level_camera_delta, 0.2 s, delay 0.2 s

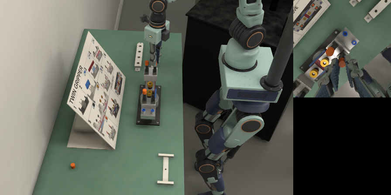R 50 957 1121, -1 100 -1, 55 1 83, 15. Base. Camera 1144, 1 73 69, 100 -1 0

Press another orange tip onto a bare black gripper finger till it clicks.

R500500500500500500515 B500500500
